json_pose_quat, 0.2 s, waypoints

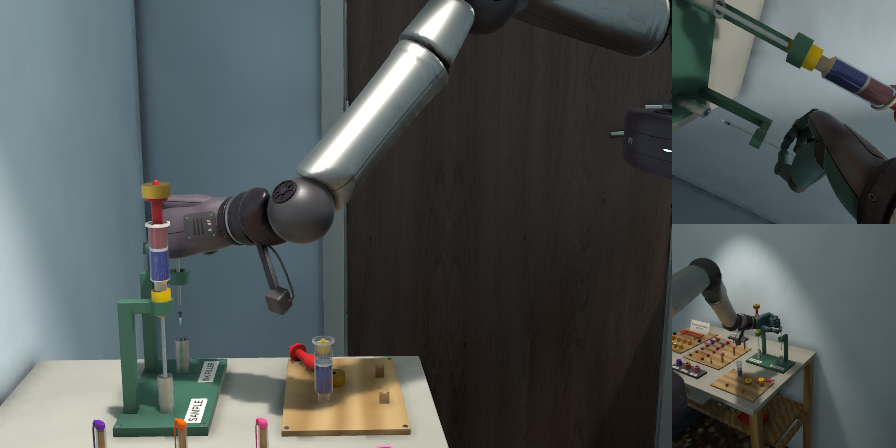R 791 -3 188, 24 -94 -26, 97 25 -2, 0, tips 18 38 107, 19 52 108, 7 44 68, -10 42 60, -21 40 54. Base. Camera 700 1121 446, -11 -97 -21, -99 11 -1
{"arm": {"position": [0.791, -0.003, 0.188], "rotation": [0.475, 0.480, 0.633, -0.379], "gripper": 0.000, "thumb": [0.018, 0.038, 0.107], "index": [0.019, 0.052, 0.108], "middle": [0.007, 0.044, 0.068], "ring": [-0.010, 0.042, 0.060], "little": [-0.021, 0.040, 0.054]}, "base": [0.000, 0.000, 0.000]}

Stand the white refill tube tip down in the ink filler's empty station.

{"arm": {"position": [0.790, -0.004, 0.163], "rotation": [0.473, 0.482, 0.634, -0.377], "thumb": [0.018, 0.041, 0.105], "index": [0.020, 0.048, 0.106], "ring": [-0.010, 0.042, 0.059]}}
